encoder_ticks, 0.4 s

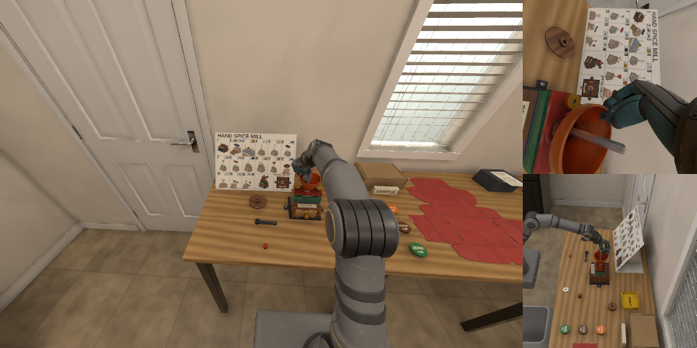R joints -11 25 -13 80 22 37 -67, 623 27 191, 26 -36 -90, 70 71 -8, 0, tips 13 34 103, 20 44 105, 5 43 104. Torso joints 538. Base. Camera 26 164 662, 78 5 -63, 6 -100 0
1921,2336,1896,2961,2300,2473,1284,0,13,34,103,20,44,105,5,43,104,538,0,0,2048

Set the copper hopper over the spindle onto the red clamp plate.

1924,2340,1902,2974,2305,2458,1275,0,17,70,78,15,25,94,4,27,94,538,0,0,2048
